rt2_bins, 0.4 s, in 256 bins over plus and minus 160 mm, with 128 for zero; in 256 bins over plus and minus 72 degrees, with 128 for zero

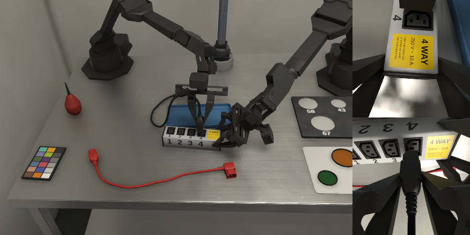R 452 -14 98, 54 1 -84, -3 100 -1, 21. L 452 37 28, 4 -66 -75, -100 -5 0, 50. Camera 1181 110 762, -73 -19 -66, -20 98 -6

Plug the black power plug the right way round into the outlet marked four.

0 125 127 123 126 131 127 190 128 128 128 128 128 128 79
